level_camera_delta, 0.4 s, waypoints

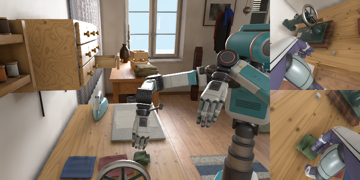R 32 499 737, -14 95 29, 1 30 -96, 37, tips 15 22 122, 21 73 122, 4 74 122, -12 74 119, -28 76 107. L 263 304 611, 0 100 0, 65 0 76, 93, tips 15 10 122, 21 -103 119, 4 -105 123, -13 -106 119, -28 -102 98. Camera 570, 0 31 95, 100 0 0

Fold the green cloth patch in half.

R496495489498533499501t500500500i500500500m500500500r500500500l500500500 L500500500500500500500
